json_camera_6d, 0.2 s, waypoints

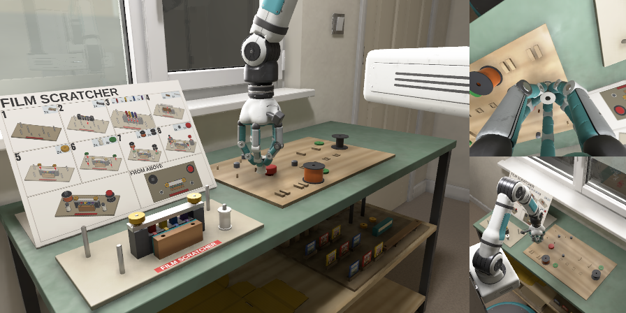R 65 5 858, 3 95 30, -80 -16 58, 16, tips 0 -16 147, 15 -5 147, 9 14 147, -9 13 148, -16 -5 146. Base. Camera 1103, -2 -96 -29
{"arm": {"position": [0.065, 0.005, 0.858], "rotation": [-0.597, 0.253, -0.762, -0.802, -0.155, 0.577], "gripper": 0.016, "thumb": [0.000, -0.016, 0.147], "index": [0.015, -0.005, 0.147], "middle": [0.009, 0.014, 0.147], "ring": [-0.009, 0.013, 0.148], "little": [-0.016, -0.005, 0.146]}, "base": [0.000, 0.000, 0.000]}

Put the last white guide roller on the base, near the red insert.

{"arm": {"position": [0.052, -0.027, 0.829], "rotation": [-0.593, 0.253, -0.764, -0.805, -0.154, 0.573], "gripper": 0.002, "thumb": [0.000, -0.003, 0.141], "index": [0.001, 0.001, 0.139], "middle": [0.000, 0.000, 0.139], "ring": [0.002, -0.001, 0.138], "little": [-0.003, -0.002, 0.139]}, "base": [0.000, 0.000, 0.000]}
